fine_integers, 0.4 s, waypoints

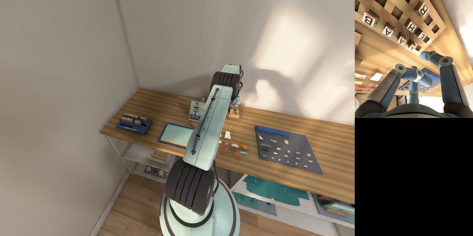R -189 -695 115, -26 -5 -97, -94 -20 26, 36, tips 0 28 102, 21 12 147, -22 13 147. Base. Head -73 46. Camera -8 133 728, 20 -67 -72, -96 -28 0
-18875,-69463,11546,22796,-18384,-2472,3575,0,2847,10238,2117,1177,14723,-2156,1252,14656,0,0,0,-12826,8005

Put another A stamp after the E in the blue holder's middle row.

-18818,-69835,5089,22806,-18375,-2474,3573,0,2840,10174,2129,1175,14718,-2221,1242,14660,-1,1,0,-12813,7997
